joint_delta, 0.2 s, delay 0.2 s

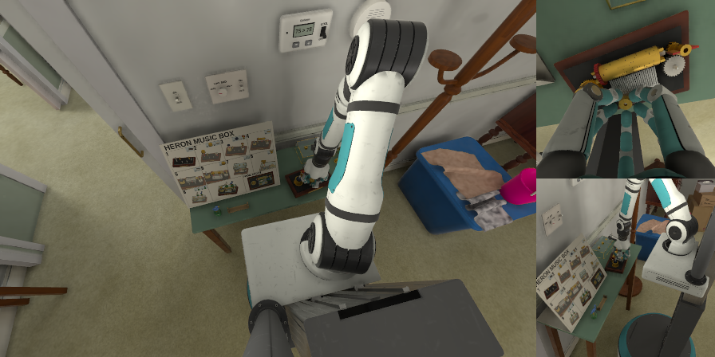R joints 20 38 131 0 11 132, 401 -125 67, 0 0 -100, -89 -46 0, 25, tips 0 -21 146, 20 -5 145, 13 16 146, -11 17 145, -20 -7 146. Torso joints 767. Camera 5 172 915, 46 -10 -88, -21 -98 0

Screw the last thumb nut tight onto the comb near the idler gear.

R500495502500504500503t500499500i501499500m500502500r498501501l499501500
